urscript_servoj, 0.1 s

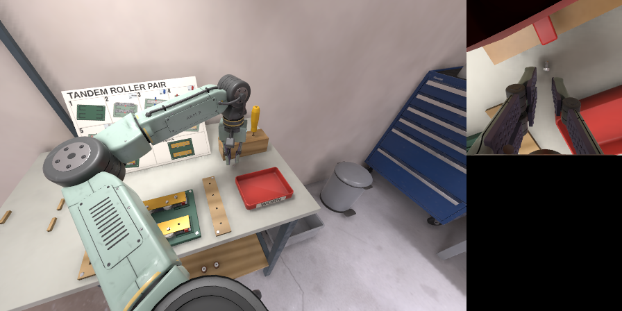R joints -33 101 79 106 -103 -98 -49, 671 -165 54, 1 1 -100, -42 -91 -1, 18. Torso joints 601. Base. Head -18 43. Camera 235 -26 486, 70 -23 -68, -31 -95 0
servoj([-0.5842, 1.7552, 1.3702, 1.8435, -1.7943, -1.7138, -0.8555])
rq_move(216)
set_torso([0.601])
set_base([0.000, 0.000, 0.0000])
set_head([-0.3128, 0.7422])

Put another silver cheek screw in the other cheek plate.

servoj([-0.5820, 1.7384, 1.3729, 1.8483, -1.7814, -1.7095, -0.7916])
set_base([0.000, 0.000, 0.0003])
